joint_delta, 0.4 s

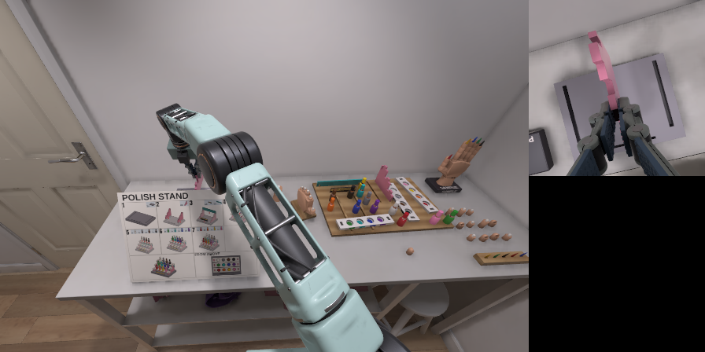R joints -33 60 1 43 -11 64 38, 667 382 174, 27 1 -96, 0 -100 -1, 7. Torso joints 418. Base. Head -2 40. Camera 5 133 713, 76 -3 -65, -3 -100 0

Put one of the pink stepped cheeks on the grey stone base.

R501497500504500497500493 B512545503
